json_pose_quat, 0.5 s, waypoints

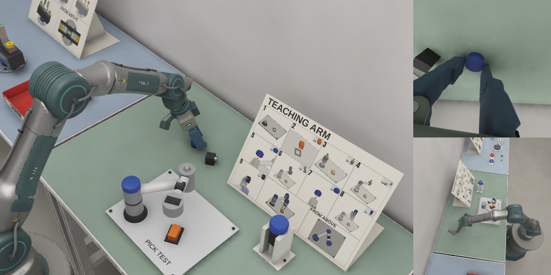R 705 25 18, 32 -15 -93, 42 91 0, 36. Base. Camera -37 -832 1134, 48 53 -70, 74 -67 0
{"arm": {"position": [0.705, 0.025, 0.018], "rotation": [0.176, 0.213, 0.960, -0.041], "gripper": 0.036}, "base": [0.000, 0.000, 0.000]}

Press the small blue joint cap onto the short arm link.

{"arm": {"position": [0.704, 0.024, 0.043], "rotation": [0.175, 0.213, 0.960, -0.044], "gripper": 0.000}}
